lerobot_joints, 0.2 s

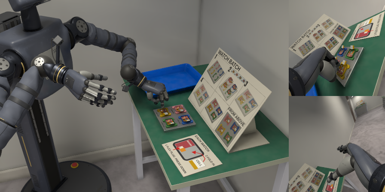R joints 59 52 -34 141 33 -89 128, 513 -167 395, 66 65 -38, 72 -69 5, 96, tips 15 -12 123, 21 106 124, 4 106 125, -13 107 122, -28 104 102. L joints 32 55 -56 128 2 -78 72, 509 238 61, 31 11 -94, -94 -11 -33, 0, tips 21 -44 80, 17 -48 125, 6 -43 74, -10 -40 66, -22 -38 60. Torso joints 668. Base. Camera 1053 -898 933, -41 73 -54, 88 47 -4
{"right_j1.pos": 59.3, "right_j2.pos": 52.1, "right_j3.pos": -33.5, "right_j4.pos": 141.2, "right_j5.pos": 33.1, "right_j6.pos": -88.8, "right_j7.pos": 128.5, "right_grip.pos": 100, "right_thumb_x.pos": 14.9, "right_thumb_y.pos": -12.0, "right_thumb_z.pos": 123.1, "right_index_x.pos": 21.1, "right_index_y.pos": 105.6, "right_index_z.pos": 124.2, "right_middle_x.pos": 3.9, "right_middle_y.pos": 106.3, "right_middle_z.pos": 125.3, "right_ring_x.pos": -12.6, "right_ring_y.pos": 106.7, "right_ring_z.pos": 121.6, "right_little_x.pos": -28.2, "right_little_y.pos": 104.4, "right_little_z.pos": 102.2, "left_j1.pos": 32.0, "left_j2.pos": 54.8, "left_j3.pos": -56.5, "left_j4.pos": 127.6, "left_j5.pos": 1.7, "left_j6.pos": -77.9, "left_j7.pos": 71.6, "left_grip.pos": 0, "left_thumb_x.pos": 21.1, "left_thumb_y.pos": -44.5, "left_thumb_z.pos": 80.4, "left_index_x.pos": 17.1, "left_index_y.pos": -48.0, "left_index_z.pos": 124.6, "left_middle_x.pos": 6.2, "left_middle_y.pos": -43.3, "left_middle_z.pos": 74.5, "left_ring_x.pos": -10.1, "left_ring_y.pos": -40.3, "left_ring_z.pos": 66.3, "left_little_x.pos": -22.0, "left_little_y.pos": -38.3, "left_little_z.pos": 59.8, "t1.pos": 667.7, "forward.pos": 0.0, "left.pos": 0.0, "turn_left.pos": 0.0}

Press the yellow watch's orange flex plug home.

{"right_j1.pos": 59.2, "right_j2.pos": 52.2, "right_j3.pos": -33.5, "right_j4.pos": 141.1, "right_j5.pos": 33.0, "right_j6.pos": -88.7, "right_j7.pos": 128.4, "right_grip.pos": 100, "right_thumb_x.pos": 14.9, "right_thumb_y.pos": -12.0, "right_thumb_z.pos": 123.1, "right_index_x.pos": 21.1, "right_index_y.pos": 105.6, "right_index_z.pos": 124.3, "right_middle_x.pos": 3.9, "right_middle_y.pos": 106.3, "right_middle_z.pos": 125.3, "right_ring_x.pos": -12.6, "right_ring_y.pos": 106.7, "right_ring_z.pos": 121.6, "right_little_x.pos": -28.2, "right_little_y.pos": 104.3, "right_little_z.pos": 102.2, "left_j1.pos": 28.7, "left_j2.pos": 56.8, "left_j3.pos": -56.8, "left_j4.pos": 127.4, "left_j5.pos": -0.8, "left_j6.pos": -75.1, "left_j7.pos": 73.7, "left_grip.pos": 0, "left_thumb_x.pos": 21.0, "left_thumb_y.pos": -44.6, "left_thumb_z.pos": 80.4, "left_index_x.pos": 17.3, "left_index_y.pos": -48.4, "left_index_z.pos": 124.4, "left_middle_x.pos": 6.1, "left_middle_y.pos": -43.1, "left_middle_z.pos": 74.5, "left_ring_x.pos": -9.8, "left_ring_y.pos": -39.9, "left_ring_z.pos": 66.9, "left_little_x.pos": -21.9, "left_little_y.pos": -38.3, "left_little_z.pos": 59.7, "t1.pos": 667.6, "forward.pos": 0.1, "left.pos": 0.0, "turn_left.pos": 0.0}
